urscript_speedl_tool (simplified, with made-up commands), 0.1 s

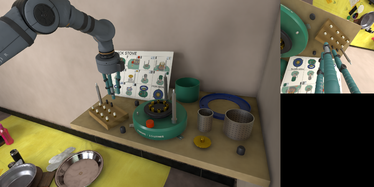R -169 366 727, -7 98 19, -84 4 -54, 35. Base. Camera 523, -5 46 88, 99 11 0

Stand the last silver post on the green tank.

speedl(in_tool([-0.219, 0.021, 0.104, 0.02, -0.22, -0.64]), a=5)
rq_move(185)
set_base([0.000, 0.000, 0.00])
